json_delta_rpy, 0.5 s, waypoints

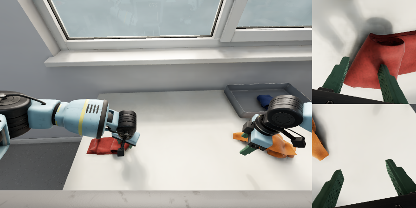R 373 -357 902, 0 0 -100, -87 49 0, 70. L 420 150 796, 6 21 -98, 29 93 22, 49. Base. Head 0 48. Camera 156 0 1379, 67 0 -74, 0 -100 0

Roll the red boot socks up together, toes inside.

{"right": {"position": {"x": -0.1, "y": 0.3, "z": 0.2}, "rotation": {"roll": 0.0, "pitch": 0.0, "yaw": 0.1}}, "left": {"position": {"x": 0.5, "y": 1.6, "z": -19.2}, "rotation": {"roll": -1.9, "pitch": 0.5, "yaw": 0.0}, "grip": 0.40}, "base": {"forward": -0.1, "left": 0.1, "turn_left": 0.0}, "head": {"pan": 0.0, "tilt": -0.1}}
